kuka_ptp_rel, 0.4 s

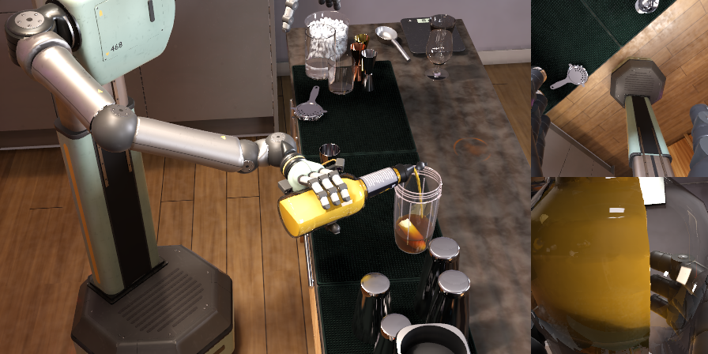R joints 81 12 -107 66 24 -75 88, 855 -100 238, 94 -34 0, 0 -1 100, 55, tips 0 -40 144, 23 33 145, 0 33 145, -23 33 145. L joints 154 21 -136 88 -84 57 -135, 516 222 430, 0 0 -100, 0 -100 0, 126, tips 0 76 145, 23 -74 147, 0 -74 147, -23 -74 147. Torso joints 832. Camera 1605 -1044 1323, -54 55 -64, 73 68 -4

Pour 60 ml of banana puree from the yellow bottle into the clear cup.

R: PTP_REL {A1 -1.96, A2 -0.01, A3 2.11, A4 -0.49, A5 5.82, A6 1.06, A7 5.13}
R: GRIP(40.6)
